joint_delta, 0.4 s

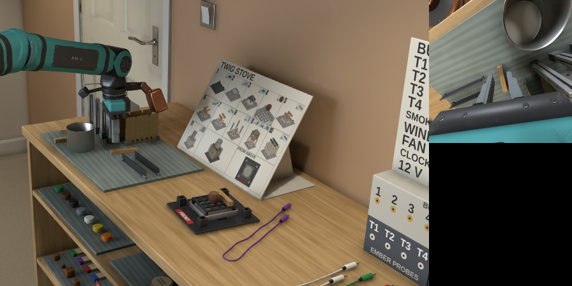R joints -7 1 104 0 74 40, 659 76 65, 0 0 -100, 54 84 0, 28. Base. Camera -669 -1296 795, 74 56 -36, 62 -79 4

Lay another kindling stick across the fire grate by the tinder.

R501503513500484499500 B500500500
